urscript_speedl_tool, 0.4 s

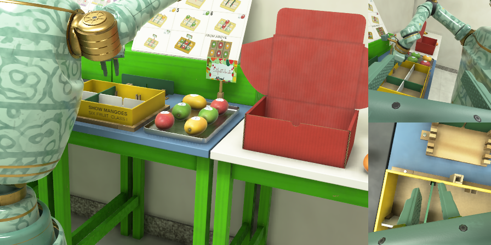R -232 443 1725, 7 91 41, 100 -8 0, 28. L -559 217 1638, 96 7 -25, -25 0 -97, 110. Base. Camera 1334, 1 34 94, 100 -4 0

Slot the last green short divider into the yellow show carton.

speedl(in_tool([0.084, 0.034, 0.026, 0.14, 0.03, -0.67]), a=5) # right
rq_move(190) # right
speedl(in_tool([0.000, 0.000, 0.000, 0.00, 0.00, 0.00]), a=5) # left
rq_move(0) # left
set_base([0.000, 0.000, 0.000])
